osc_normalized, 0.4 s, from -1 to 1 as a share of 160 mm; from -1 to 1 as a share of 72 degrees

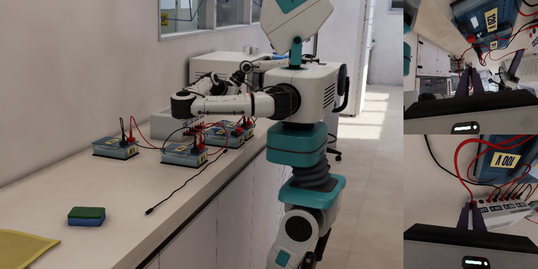R 549 -334 1014, 48 30 -83, -7 95 31, 10. L 336 -146 1101, -19 -84 -50, 98 -22 0, 10. Base. Camera -443 1766 1538, 44 -86 -27, -89 -45 1

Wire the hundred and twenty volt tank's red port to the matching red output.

[0.000, 0.076, -0.116, 0.000, 0.000, 0.000, 0.99, 0.082, -0.017, -0.303, -0.002, -0.007, -0.001, 1.00, 0.000, 0.000, 0.000]
